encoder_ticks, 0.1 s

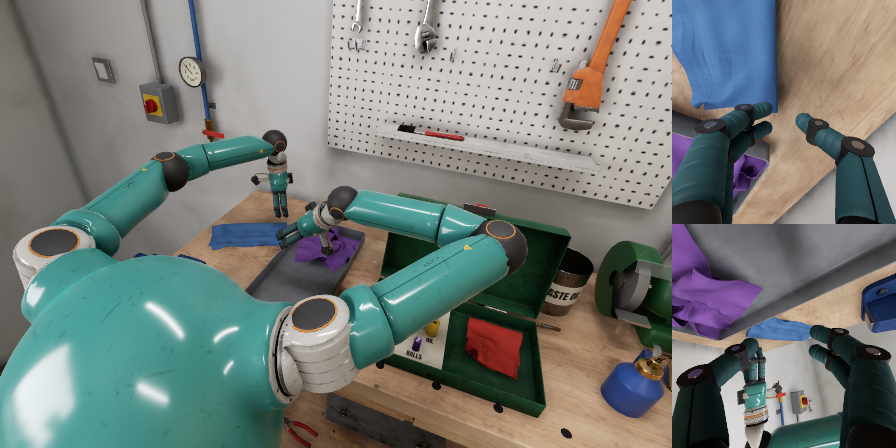R joints 108 75 -76 130 85 -44 -59, 451 -33 129, 31 60 -73, -84 54 9, 54, tips 0 -36 145, 12 35 147, -12 35 147. L joints 111 35 -76 49 -87 87 58, 663 102 61, 8 -4 -100, 93 36 6, 24, tips 0 21 145, 12 -20 147, -12 -20 147. Torso joints 427. Base. Camera -237 -329 665, 81 22 -55, 30 -95 5
3276,2899,1188,3526,3013,1546,1382,54,0,-36,145,12,35,147,-12,35,147,3309,2450,1188,2605,1061,3040,2711,24,0,21,145,12,-20,147,-12,-20,147,427,0,0,2048

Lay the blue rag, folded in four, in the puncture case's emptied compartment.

3276,2899,1188,3527,3012,1546,1383,54,0,-35,145,12,34,147,-12,35,147,3307,2451,1188,2607,1061,3039,2711,24,0,21,145,12,-20,147,-12,-20,147,427,0,0,2048
